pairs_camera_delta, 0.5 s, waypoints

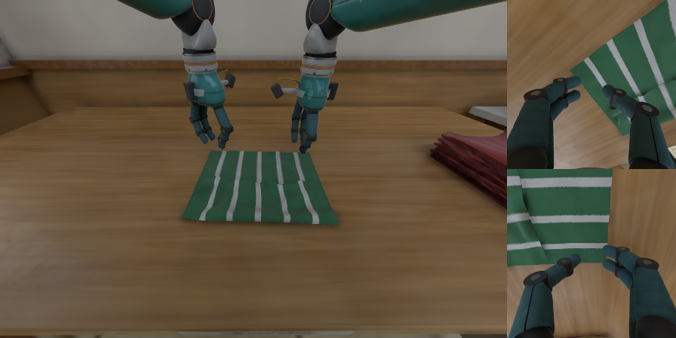R 117 -67 417, -1 77 64, 1 -64 77, 31, tips 0 -25 145, 12 24 147, -12 24 146. L -96 -73 417, 1 77 64, 77 41 -50, 32, tips 0 25 145, 12 -24 147, -12 -24 146. Base. Head 0 38. Camera 1058, 0 -79 -62

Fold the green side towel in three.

R: position x=+0 y=-4 z=+20 rotation rx=-1.5 ry=+0.1 rz=+0.1 grip=-1 thumb thumb_x=+0 thumb_y=+0 thumb_z=+0 index index_x=+0 index_y=+1 index_z=+0 middle middle_x=+0 middle_y=+0 middle_z=+0 | L: position x=+3 y=-2 z=+24 rotation rx=-1.2 ry=+27.5 rz=+22.0 grip=+1 thumb thumb_x=+0 thumb_y=+1 thumb_z=+0 index index_x=+0 index_y=-1 index_z=+0 middle middle_x=+0 middle_y=+0 middle_z=+0 | base forward=+0 left=+0 turn_left=+0.0
